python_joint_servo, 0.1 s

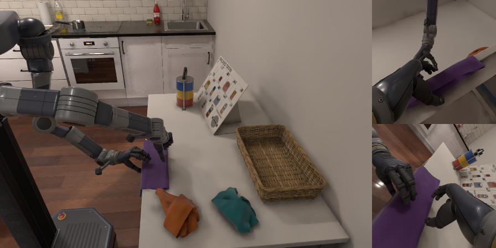R joints 12 88 -133 55 -15 33 86, 575 -18 887, 17 0 -99, 0 100 0, 58, tips 15 10 124, 24 83 126, 6 84 125, -10 41 66, -21 39 59. L joints 96 -21 -78 42 129 -68 -166, 493 -22 824, 85 -40 -34, -31 14 -94, 76, tips 15 -1 124, 24 -92 125, 6 -92 125, -10 -40 66, -22 -39 59. Torso joints 658. Base. Camera 604 -872 1604, 7 83 -55, 100 -8 0
right.servo_j([0.206, 1.528, -2.329, 0.967, -0.264, 0.574, 1.497])
right.gripper.move(0.058)
right.move_thumb(0.015, 0.010, 0.124)
right.move_index(0.024, 0.083, 0.126)
right.move_middle(0.006, 0.084, 0.125)
right.move_ring(-0.010, 0.041, 0.066)
right.move_little(-0.021, 0.039, 0.059)
left.servo_j([1.670, -0.360, -1.359, 0.741, 2.251, -1.179, -2.894])
left.gripper.move(0.076)
left.move_thumb(0.015, -0.001, 0.124)
left.move_index(0.024, -0.092, 0.125)
left.move_middle(0.006, -0.092, 0.125)
left.move_ring(-0.010, -0.040, 0.066)
left.move_little(-0.022, -0.039, 0.059)
torso.move(0.658)
base.move(0.000, 0.000, 0.000)

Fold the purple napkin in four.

right.servo_j([0.204, 1.528, -2.330, 0.967, -0.264, 0.573, 1.499])
right.move_thumb(0.015, 0.011, 0.124)
left.servo_j([1.629, -0.356, -1.337, 0.775, 2.253, -1.162, -2.874])
left.gripper.move(0.069)
left.move_thumb(0.015, -0.008, 0.125)
left.move_index(0.024, -0.088, 0.126)
left.move_middle(0.006, -0.089, 0.125)
left.move_ring(-0.010, -0.040, 0.065)
left.move_little(-0.021, -0.039, 0.059)
